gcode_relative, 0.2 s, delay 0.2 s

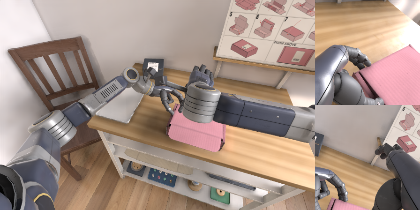R 545 -5 972, 44 15 -89, 89 -23 40, 96, tips 15 -36 106, 21 129 107, 4 130 108, -13 131 105, -31 125 83. L 569 29 851, -46 -66 -60, -86 49 13, 65, tips 18 -8 125, 24 -87 125, 6 -89 126, -10 -41 65, -21 -39 58. Base. Head 12 46. Camera 113 17 1335, 68 14 -72, 21 -98 0

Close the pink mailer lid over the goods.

T1 G91 G1 X-7.2 Y5.1 Z-0.7 A1.7 B7.1 C2.2 S96.0
T2 G91 G1 X0.0 Y0.0 Z0.0 A0.0 B0.0 C0.0 S62.3
